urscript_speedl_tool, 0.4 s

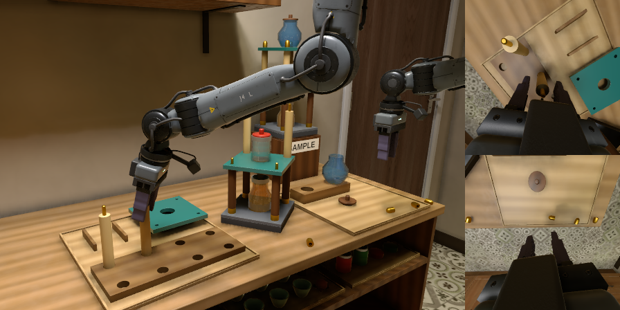R 455 291 1061, 0 100 0, 74 0 68, 36. L -202 355 796, -26 97 3, 12 0 99, 50. Base. Camera 1292, 0 27 96, 100 -1 0

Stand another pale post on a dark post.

speedl(in_tool([0.000, 0.000, 0.000, 0.00, 0.00, 0.00]), a=5) # right
rq_move(159) # right
speedl(in_tool([0.000, 0.000, 0.001, 0.00, 0.00, 0.00]), a=5) # left
rq_move(227) # left
set_base([0.000, 0.000, 0.000])
